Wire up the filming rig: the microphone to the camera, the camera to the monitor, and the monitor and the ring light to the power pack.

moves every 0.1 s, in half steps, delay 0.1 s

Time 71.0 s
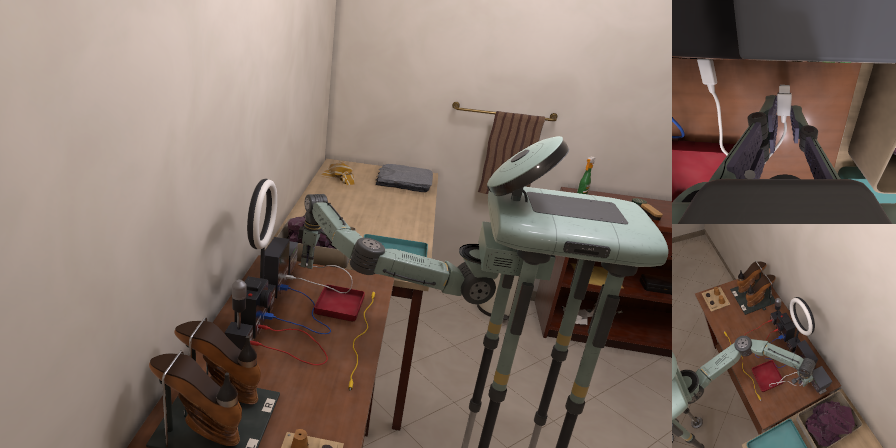C524 R490759735493600501516500599016e539706656

R488506497
hold
hold
hold
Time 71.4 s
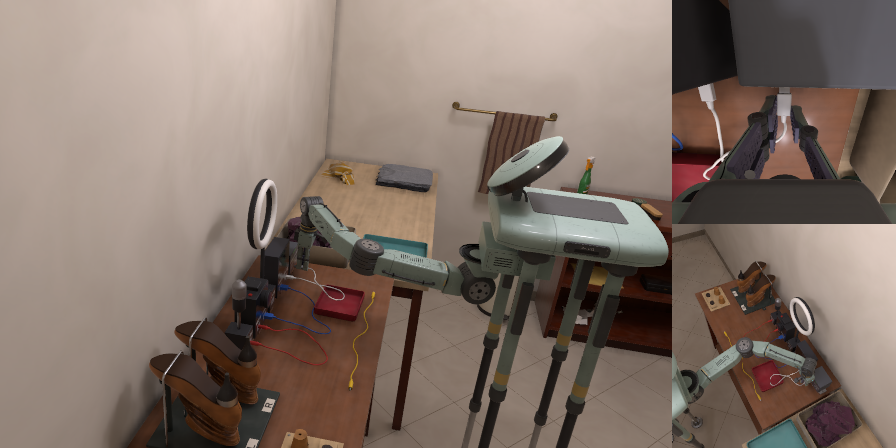C524 R487760735492600502516500599016e539707657

R498498499
R496498500
R491500501
R489500500
R489500500e501492507
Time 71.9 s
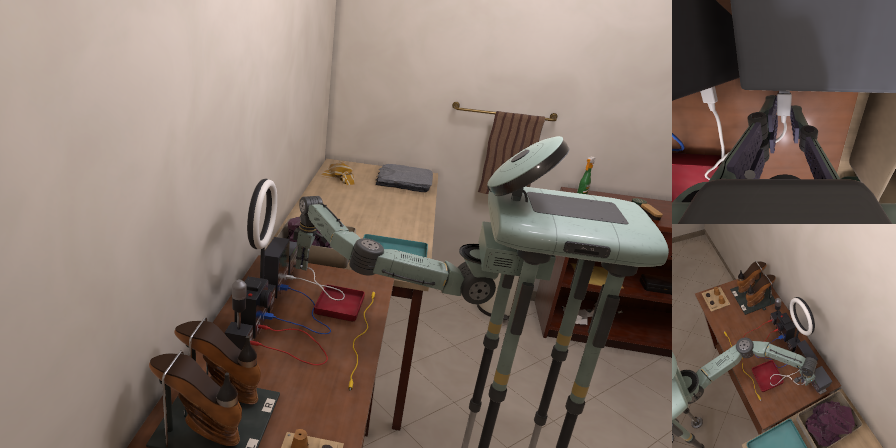C524 R486760735492600502516500599016e539708658

R490500503
R491498501
R493498501
hold
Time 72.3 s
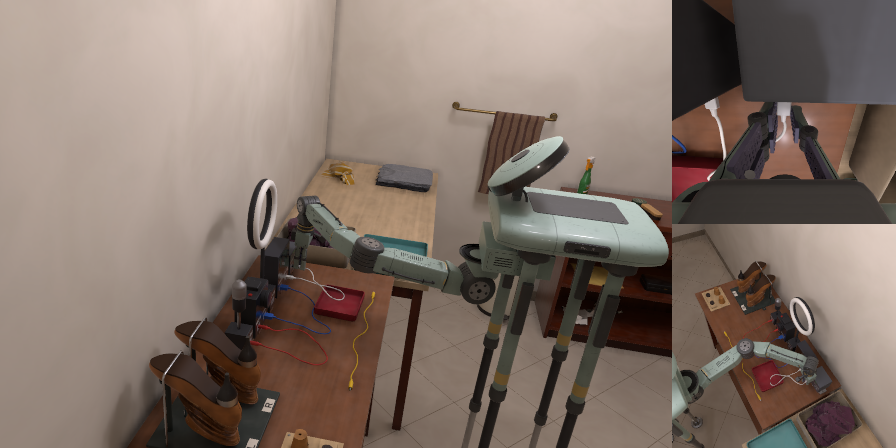C524 R484760735493600501516500599016e539707660

hold
R493500501
R490500503
R486500503
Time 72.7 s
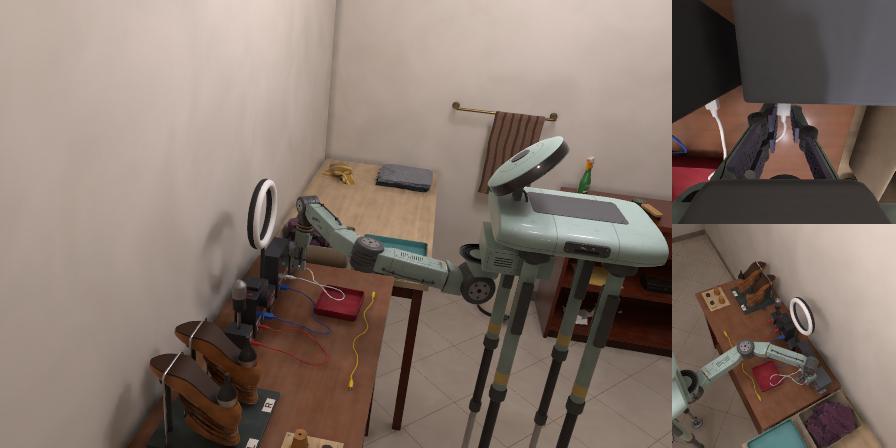C524 R484760735493600501516500599016e539707660

R483500504502500505500
R481500503503500508500
R479500504
R481500503501500507500
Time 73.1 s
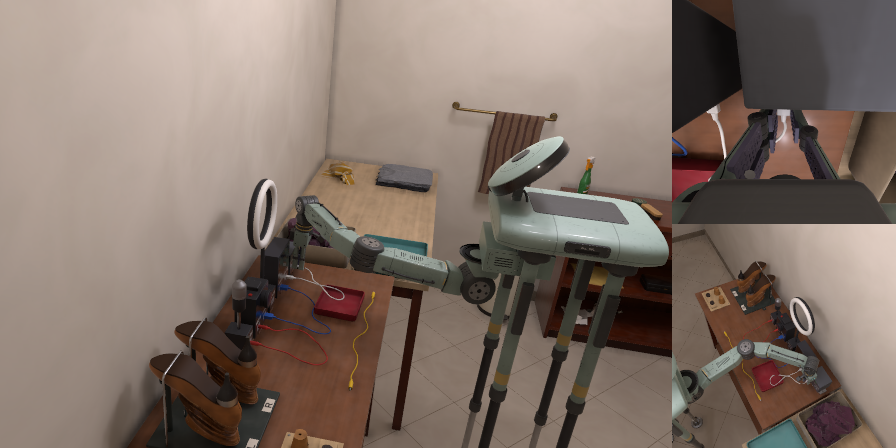C524 R483760735492600502516500599016e539707661

R481500503
hold
hold
R486500503502500505500
R491500501503500503500
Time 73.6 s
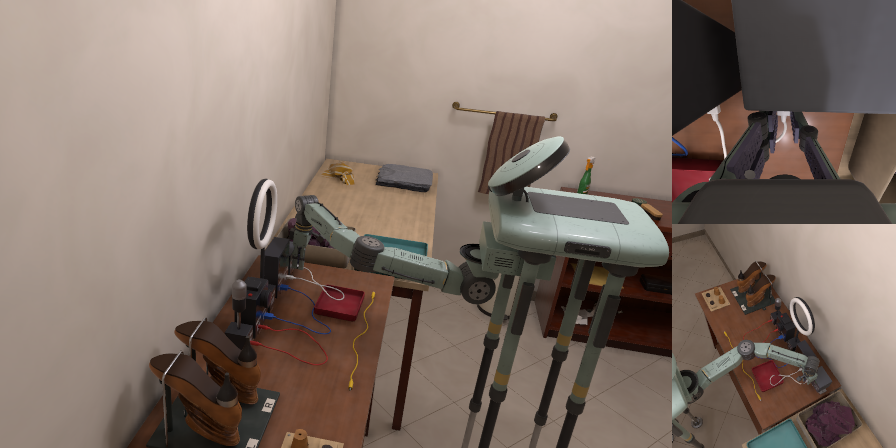C524 R483760735493600501516500599016e539707662

R496498500
R500498500502500501500
R500498500
hold
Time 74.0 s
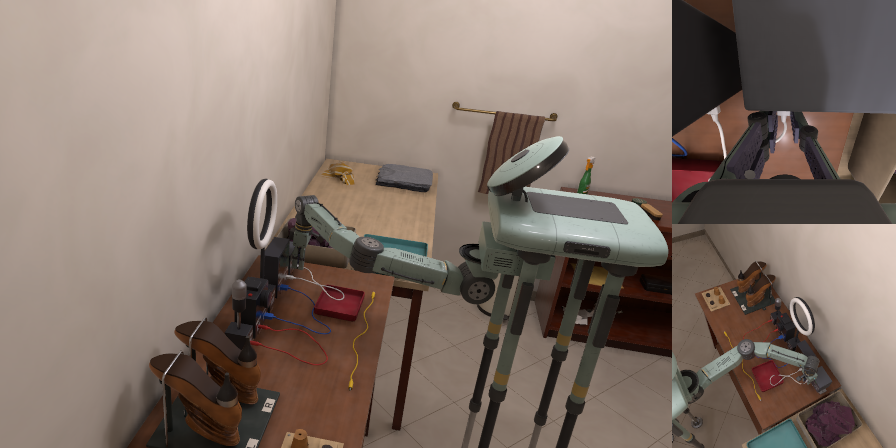C524 R483760735493600502516499599016e539707661

hold
R498498499
R496498500501500503500
R490500503500500504500
R484500502500500506500
R481500503501500507500
R480500503
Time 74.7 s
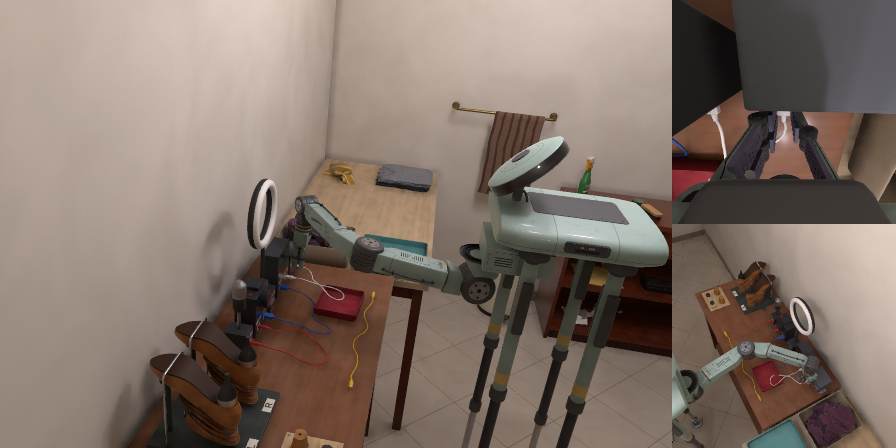C524 R483760735493600501516500599016e539708662

hold
hold
R486500503
R490500503502500505500
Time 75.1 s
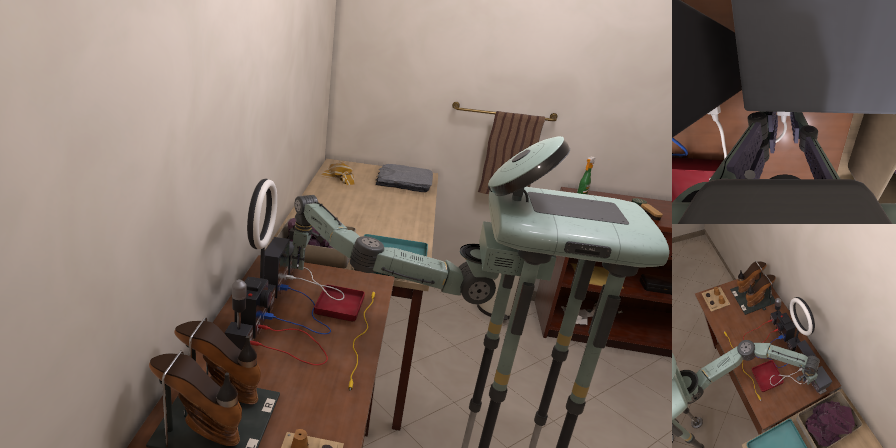C524 R483760735493600501516500599016e539708662

R496500500501500503500
R500498500502500501500
hold
R500498500
